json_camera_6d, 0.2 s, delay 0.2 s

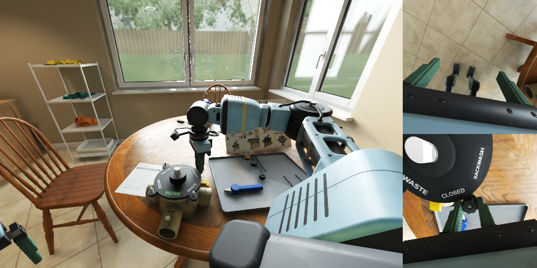R -7 119 600, 0 89 45, -32 -43 84, 28. L -350 255 250, 0 89 45, 56 -38 74, 110. Base. Head -56 27. Camera 1269, 0 -89 -45
{"right": {"position": [-0.007, 0.119, 0.600], "rotation": [-0.947, 0.146, -0.287, -0.322, -0.429, 0.844], "gripper": 0.028}, "left": {"position": [-0.350, 0.255, 0.250], "rotation": [-0.830, -0.253, 0.497, 0.558, -0.377, 0.740], "gripper": 0.110}, "base": [0.000, 0.000, 0.000], "head": [-0.978, 0.470]}

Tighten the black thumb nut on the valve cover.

{"right": {"position": [-0.007, 0.118, 0.601], "rotation": [-0.879, -0.216, 0.424, 0.476, -0.398, 0.784], "gripper": 0.000}, "left": {"position": [-0.350, 0.255, 0.250], "rotation": [-0.830, -0.253, 0.497, 0.558, -0.376, 0.740], "gripper": 0.110}, "base": [0.000, 0.000, 0.000], "head": [-0.979, 0.468]}
